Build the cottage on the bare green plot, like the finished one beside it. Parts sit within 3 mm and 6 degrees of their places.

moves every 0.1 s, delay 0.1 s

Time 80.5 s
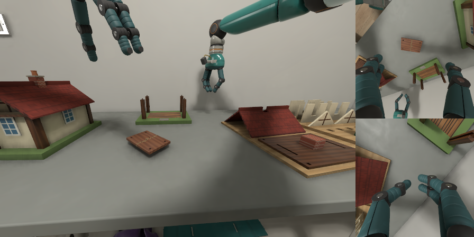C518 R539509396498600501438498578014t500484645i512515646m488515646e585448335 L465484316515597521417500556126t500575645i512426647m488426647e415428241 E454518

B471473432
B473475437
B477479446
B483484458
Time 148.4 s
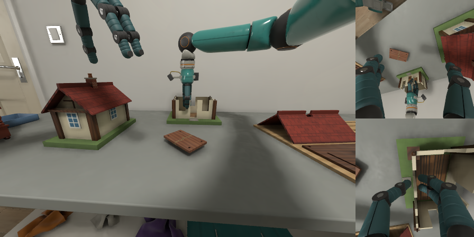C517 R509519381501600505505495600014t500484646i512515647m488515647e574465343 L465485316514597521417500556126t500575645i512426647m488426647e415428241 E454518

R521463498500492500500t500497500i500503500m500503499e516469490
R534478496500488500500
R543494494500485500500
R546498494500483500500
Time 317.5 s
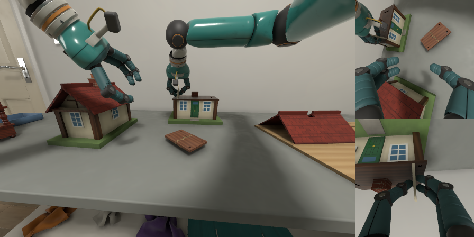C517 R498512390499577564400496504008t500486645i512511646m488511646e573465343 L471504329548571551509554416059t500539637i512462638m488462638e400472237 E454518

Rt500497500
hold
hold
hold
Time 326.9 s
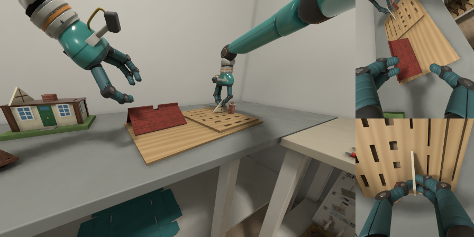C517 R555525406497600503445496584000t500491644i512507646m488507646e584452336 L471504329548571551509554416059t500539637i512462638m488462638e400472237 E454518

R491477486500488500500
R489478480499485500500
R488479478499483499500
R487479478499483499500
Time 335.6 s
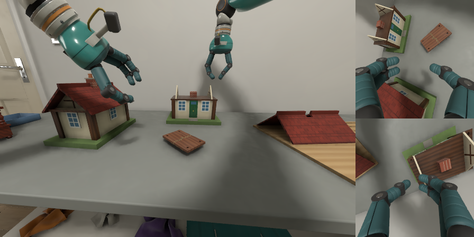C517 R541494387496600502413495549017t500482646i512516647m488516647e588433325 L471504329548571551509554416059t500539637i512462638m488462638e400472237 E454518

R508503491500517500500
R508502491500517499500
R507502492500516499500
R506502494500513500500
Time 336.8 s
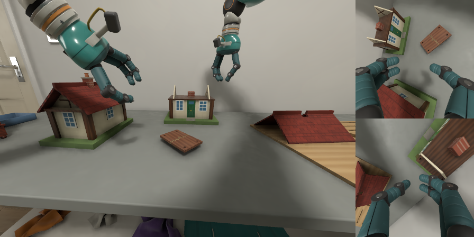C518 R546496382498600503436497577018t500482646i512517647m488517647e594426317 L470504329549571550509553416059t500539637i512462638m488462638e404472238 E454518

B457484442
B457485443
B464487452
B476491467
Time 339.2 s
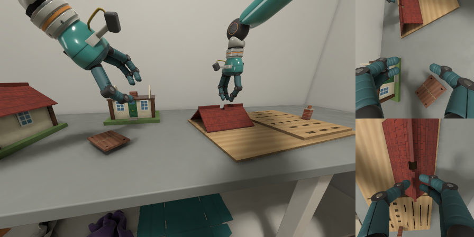C517 R551517375499600501472498596018t500482646i512517647m488517647e589425319 L471504329548571551509554416059t500539637i512462638m488462638e400472237 E454518

hold
hold
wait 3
R499505499
R499510499500499500500
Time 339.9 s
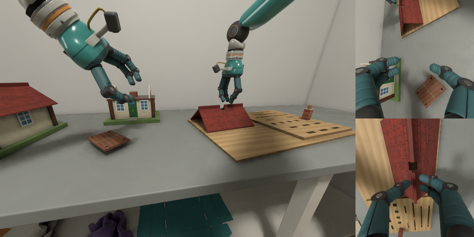C517 R551518375499600502472498596018t500482646i512517647m488517647e589425319 L471504329548571551509554416059t500539637i512462638m488462638e400472237 E454518

R499512499
R500511500
R500507500
hold
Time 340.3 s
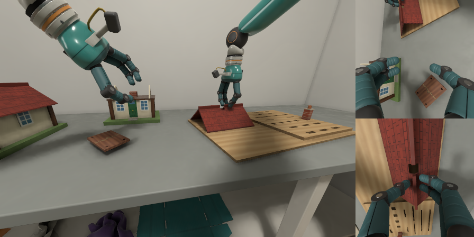C517 R551523375499600502471498596018t500482646i512517647m488517647e589427321 L471504329548571551509554416059t500539637i512462638m488462638e400472237 E454518

hold
Rt500505500i500496500m500496500
Ri500495500m500495500
Rt500505500i500495500m500495500
Rt500505500i500495500m500495500
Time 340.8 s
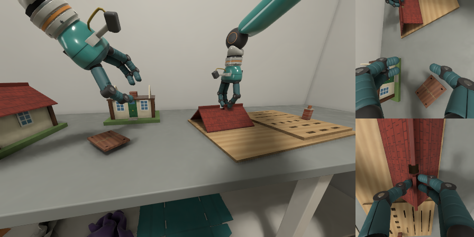C517 R551523375499600502471498596009t500487646i512513647m488513647e589427321 L471504329548571551509554416059t500539637i512462638m488462638e400472237 E454518

Rt500505500i500495500m500495500
Rt500503500i500495500m500495500
Rt500505497i500497498m500496498
Rt500514493i500490495m500490495
Rt500522488i500484492m500484492
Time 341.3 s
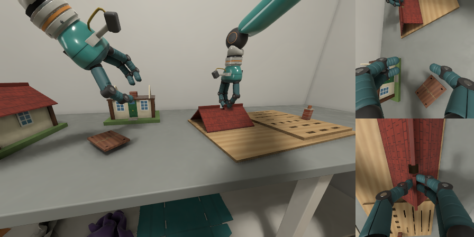C517 R551523375499600502471498596004t500489645i512510646m488510647e589427321 L471504329548571551509554416059t500539637i512462638m488462638e400472237 E454518

Rt500524487i500482492m500482491
Ri500482492
Rm500482491
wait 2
R500494500
R500488500
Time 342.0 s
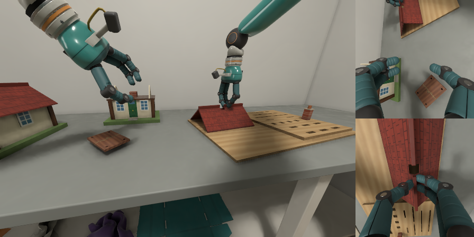C517 R551522375499600502471498596002t500490645i512510646m488510646e589426321 L471504329548571551509554416059t500539637i512462638m488462638e400472237 E454518

R497482503500501500500
R492476507500503500500
R485470513500507500500
R479465517500510500500
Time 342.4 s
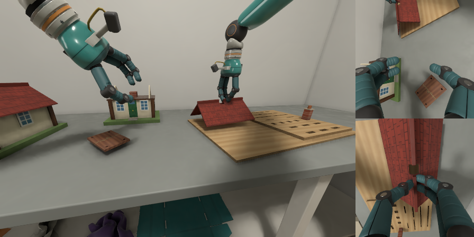C517 R548513377499600502474498597002t500491645i512510646m488509646e588426320 L471504329548571551509554416059t500539637i512462638m488462638e400472237 E454518

R476463520501511500500
R476464521501510500500
R477466519500510501500
R479468518500510501500
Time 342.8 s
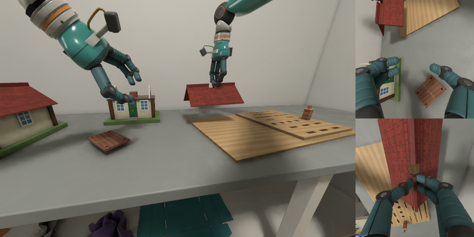C517 R538497386500600503489497599002t500491645i512510646m488509646e586436329 L471504329548571551509554416059t500539637i512462638m488462638e400472237 E454518

R481470517500509500500
R483473516500509500500
R482475514501507500500
R484478510501505500500e473502513
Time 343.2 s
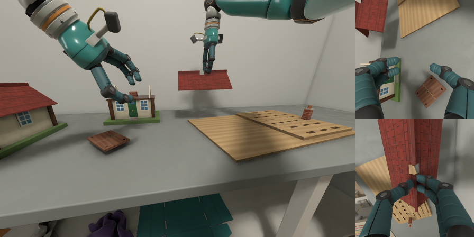C518 R530485393499600502503498600002t500491645i512510647m488509646e575456342 L471504329548571551509554416059t500539637i512462638m488462638e400472237 E454518

R489484507500504499500e481491506
R495492504
hold
R500498500501500501500
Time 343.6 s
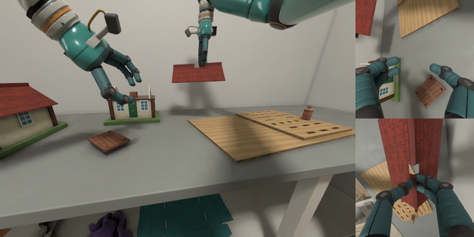C517 R526479396500600502508498600002t500491645i512510646m488509646e570454344 L471504329548571551509554416059t500539637i512462638m488462638e400472237 E454518

hold
hold
hold
hold
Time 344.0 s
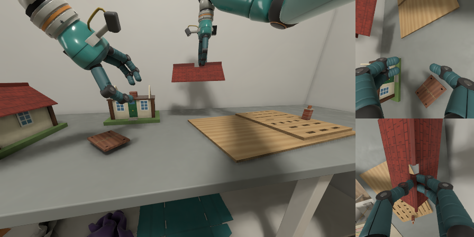C517 R526479396500600503508497600002t500491645i512510646m488509646e570454343 L471504329548571551509554416059t500539637i512462638m488462638e400472237 E454518

R499500500i500481491
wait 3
B504502506
B514506520
B525512537
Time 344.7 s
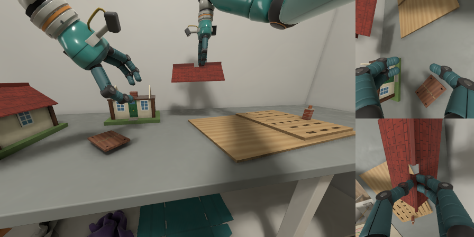C517 R526479396499600503508497600002t500490645i512510646m488509646e567454345 L471504329548572551509554416059t500539637i512462638m488462638e398473237 E454518

B535517551
B540520558
B539520558
B533517549
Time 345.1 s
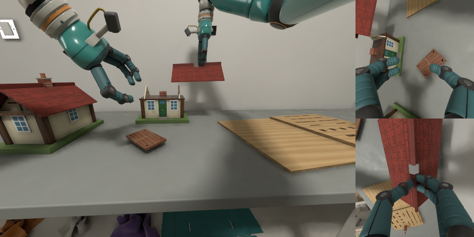C518 R526479396500600503508497600002t500490645i512510646m488509646e565454345 L470504329548571551509554416059t500539637i512462638m488462638e398472235 E454518

B523512535
B510505516
hold
hold
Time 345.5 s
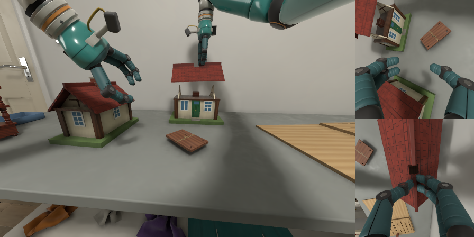C518 R526479396500600503508497600002t500490645i512510646m488509646e571454343 L471504329549571551509554416059t500539637i512462638m488462638e401472237 E454518

hold
hold
hold
hold
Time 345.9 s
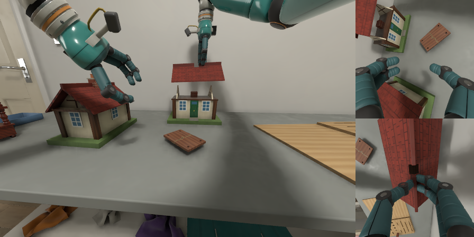C517 R526479396500600503508497600002t500490645i512510646m488509646e570454343 L471504329548571551509554416059t500539637i512462638m488462638e401472237 E454518

hold
R498500499501500502500
R495504499501499503500e507495496
R497519499501499502500e513497494
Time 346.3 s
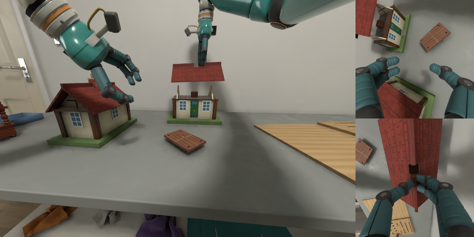C517 R525480396498600504508496600002t500490645i512510646m488509646e572453343 L471504329548571551509554416059t500539637i512462638m488462638e400473237 E454518

R499533500e514499494
R500532501e512500494
R500524500500500501500e508504497
R500510500e505502498
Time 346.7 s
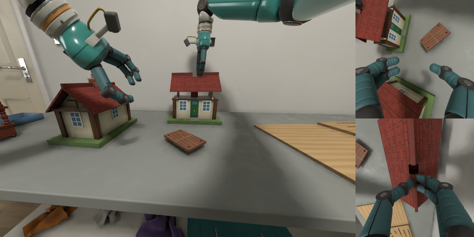C518 R524492396497600504507496600002t500490645i512510646m488509646e576453341 L471504329548571551509553416059t500539637i512462638m488462638e400472237 E454518

Re501498499
hold
hold
hold
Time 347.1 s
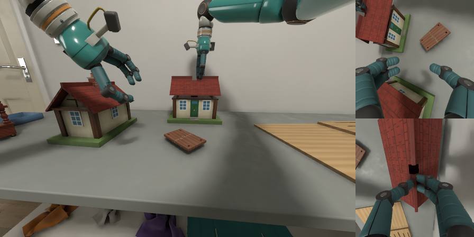C517 R524493396496600504507496600002t500490645i512510646m488509646e577453340 L470503329548571551509554416059t500539637i512462638m488462638e400472237 E454518

hold
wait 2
Rt500522488i500481490m500483492
hold
R501500500
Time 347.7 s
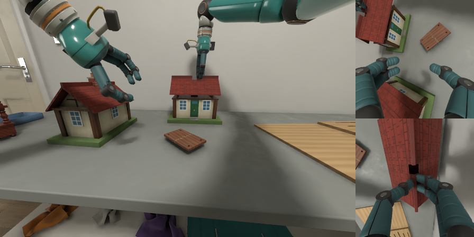C517 R524493396496600504507496600002t500490645i512509646m488509646e577453340 L470503329548571551509554416059t500539637i512462638m488462638e400472237 E454518

hold
hold
hold
R500501499500500499500
R500502498499501499500
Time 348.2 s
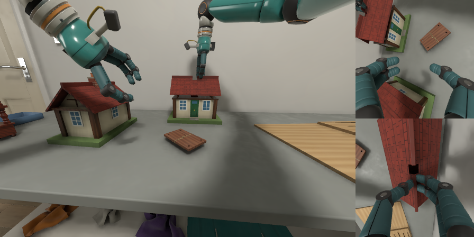C517 R524493396496600504507496600002t500490645i512509646m488509646e577453340 L470503329548571551509554416059t500539637i512462638m488462638e400472237 E454518

hold
hold
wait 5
R500501499501500500500
R500502499502500500500
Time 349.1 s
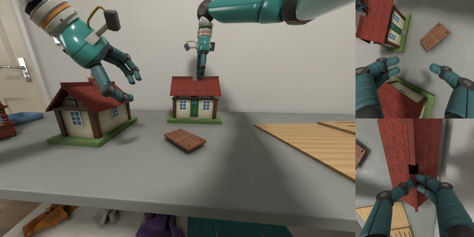C517 R524494395497600504508496600002t500490645i512509646m488509646e577453340 L471503329548571551509554416059t500539637i512462638m488462638e400472237 E454518

R500503500
R500505501
R500506500
R500505500
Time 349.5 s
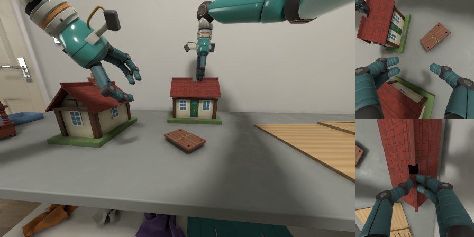C517 R524496395497600505508495600002t500490645i512509646m488509646e578453340 L470503329548571551509554416059t500539637i512462638m488462638e400472237 E454518

R500503500
hold
hold
hold
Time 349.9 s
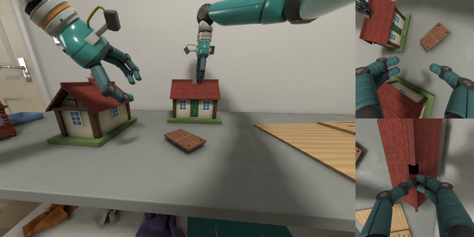C517 R524497395497600505508495600002t500490645i512509646m488509646e578453340 L470503329548571551509554416059t500539637i512462638m488462638e400472237 E454518

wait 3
R501502500
R501504500
R501505500
R500504500t500517492i500485493m500487495
Rt500506498i500495498m500495499
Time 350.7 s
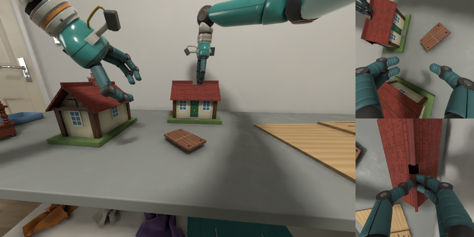C517 R525499395497600505508495600002t500490645i512509646m488509646e578453340 L470503329548571551509554416059t500539637i512462638m488462638e400472237 E454518

Rt500499500i500501500m500501500
R500500500t500498500i500502500m500502500
Rt500497499i500503499m500503499
Rt500496499i500504499m500504499
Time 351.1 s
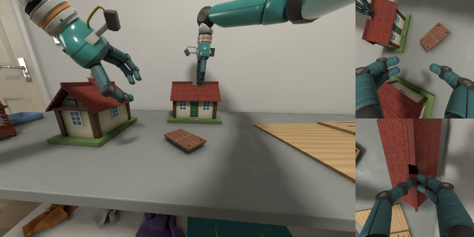C517 R525499395497600505508495600007t500488646i512512647m488512647e578453340 L470503329548571551509554416059t500539637i512462638m488462638e400472237 E454518

Rt500494500i500505500m500505500
hold
hold
hold
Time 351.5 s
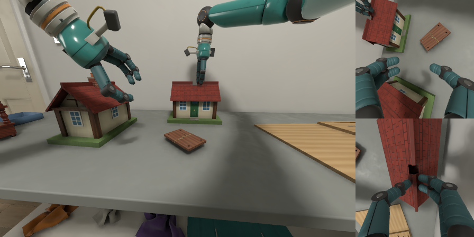C517 R525499395497600505508495600017t500482645i512516646m488516646e578453339 L471503329548571551509554416059t500539637i512462638m488462638e400472237 E454518

hold
R500494500
R502487500500499500500
R508482503500495500500
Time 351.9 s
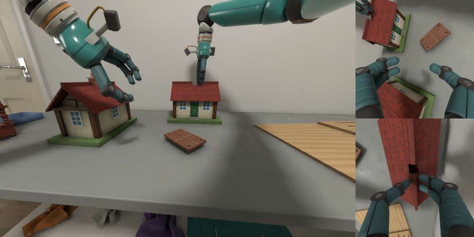C517 R525497395497600505507495600018t500482645i512517646m488517647e578452339 L470503329548571551509554416059t500539637i512462638m488462638e400472237 E454518

R516481506500492499500t500496500i500505500m500505500
R522488509500489499500t500492500i500508500m500508500
R523496509500488499500
R519500507500491499500i500505500m500505500
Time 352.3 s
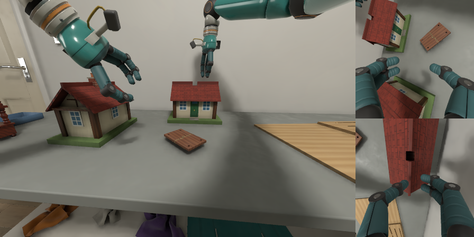C517 R533491399497600505492495600030t500476645i512523646m488523647e580450338 L471503329548571551509554416059t500539637i512462638m488462638e400472237 E454518

R512501505500494499500
R506500503
hold
hold
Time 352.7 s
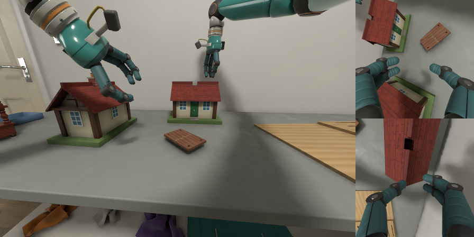C517 R537491400498600505487495599034t500474645i512525646m488525647e580449338 L470503329548571551509554416059t500539637i512462638m488462638e400472237 E454518

hold
B497499496
B489495486
R501500499 B479490472
B468485458
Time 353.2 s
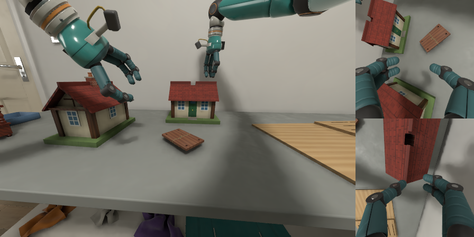C518 R537491400498600505487495599034t500474645i512525646m488525647e585449336 L470504329549571551509553416059t500539637i512462638m488462638e403472238 E454518

B458482447
B451480438
B447478432
B445477429
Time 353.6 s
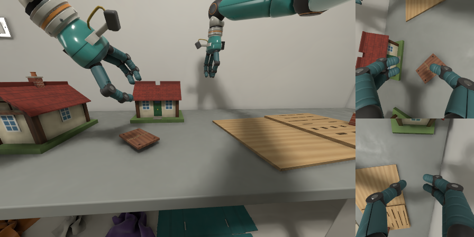C518 R537492400498600505487495599034t500474645i512525646m488525647e587449335 L471503329549571550509553416059t500539637i512462638m488462638e404472239 E454518

B445477429
B448479433
B453481439
B461484449
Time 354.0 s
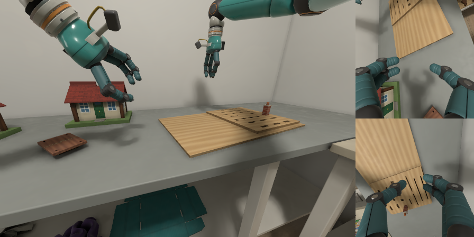C518 R537492400497600505487495599034t500474645i512525646m488525647e585449335 L471503329548572550509553416059t500539637i512462638m488462638e403472239 E454518

B471487461
B481492475
B492497489
hold
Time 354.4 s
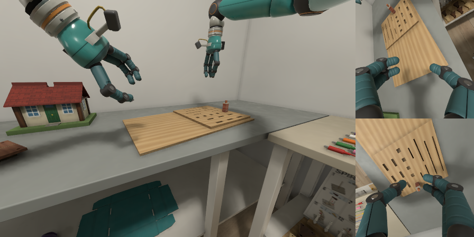C517 R537492400497600505487495599034t500474645i512525646m488525647e580449337 L471503329548572551509554416059t500539637i512462638m488462638e400472238 E454518

hold
hold
hold
hold
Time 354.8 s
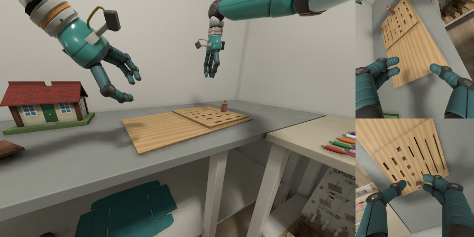C518 R537492400498600505487495599034t500474645i512525646m488525647e581449338 L470503329548571551509554416059t500539637i512462638m488462638e400472237 E454518

hold
hold
R506506502500497500500
R512513505500494500500
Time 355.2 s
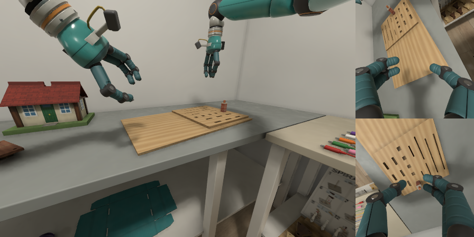C517 R538492400498600505485495599034t500474645i512525646m488525647e581449337 L470503329548571551509554416059t500539637i512462638m488462638e400472237 E454518

R520522508500490499500
R527530511500487499500
R530533512500485499500
R531534512500484499500
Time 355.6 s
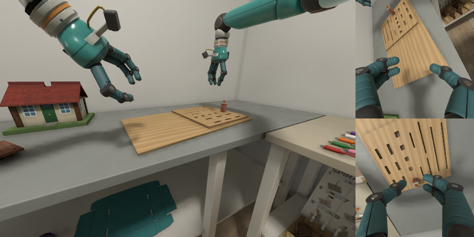C517 R548505405498600504467495594034t500474645i512525646m488525647e583448336 L471503329548571551509554416059t500539637i512462638m488462638e400472237 E454518

R530534512500485499500
R527533511500486499500
R518527508500490500500
R509518504500495500500
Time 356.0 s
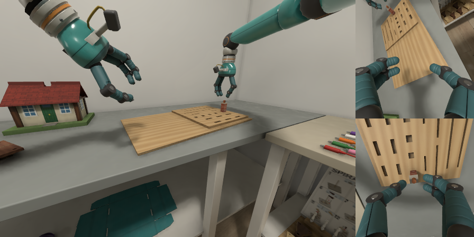C517 R559518409497600504449496586034t500474645i512525646m488525647e584452336 L470503329548571551509554416059t500539637i512462638m488462638e400472237 E454518

R504509501
hold
hold
R500500500
R500500500500499500500
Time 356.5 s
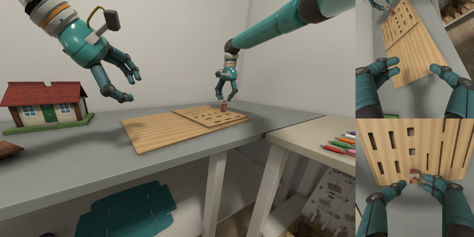C517 R560521410498600504448496585034t500474645i512525646m488525647e584453337 L470503329548571551509554416059t500539637i512462638m488462638e400472237 E454518

hold
hold
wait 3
R499500501
hold
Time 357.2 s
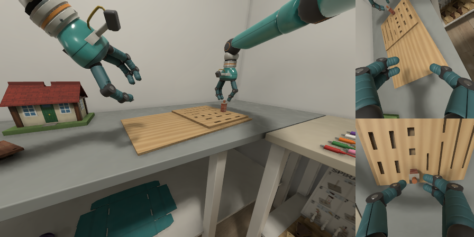C517 R560521410498600504447496585034t500474645i512525646m488525647e584454337 L471503329548571551509554416059t500539637i512462638m488462638e400472237 E454518

hold
hold
R500504500
R500509500
R500513499
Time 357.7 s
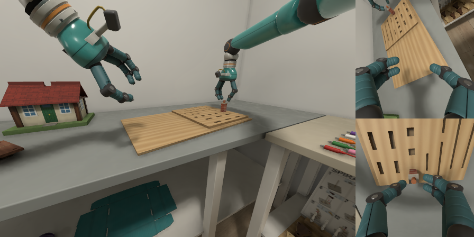C517 R560522410498600504447496585034t500474645i512525646m488525647e584454337 L471503329548571551509554416059t500539637i512462638m488462638e400472237 E454518

R500514499
R500513500
R500510500
R500506500
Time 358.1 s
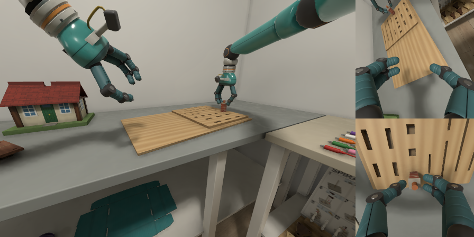C517 R560528410498600504447496585034t500474645i512525646m488525647e584456337 L471503329548571551509554416059t500539637i512462638m488462638e400472237 E454518

hold
hold
Rt500504500i500496500m500496500
Rt500505500i500495500m500495500
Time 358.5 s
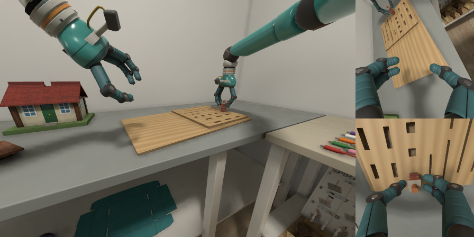C517 R560529410498600504447496585033t500475645i512525646m488525647e584457337 L470503329548571551509554416059t500539637i512462638m488462638e400472237 E454518

Rt500505500m500495500
Rt500505500i500495500m500495500
Rt500505500i500495500m500495500
Rt500505500i500495500m500495500
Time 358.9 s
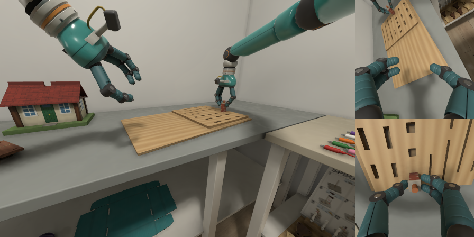C517 R560529410498600504447496585020t500481645i512518647m488518647e584457337 L470503329548571551509554416059t500539637i512462638m488462638e400472237 E454518

Rt500505500i500495500m500495500
Rt500501500i500499500m500499500
Rt500504498i500497499m500497499
Rt500507497i500496498m500495498
